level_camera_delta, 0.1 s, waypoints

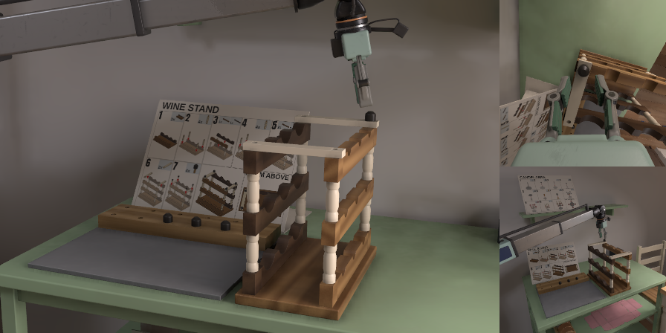R 232 198 1451, 20 98 -1, -5 0 -100, 40. Camera 1336, 0 23 97, 100 -1 0

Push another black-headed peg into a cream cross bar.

R463493506500501500500
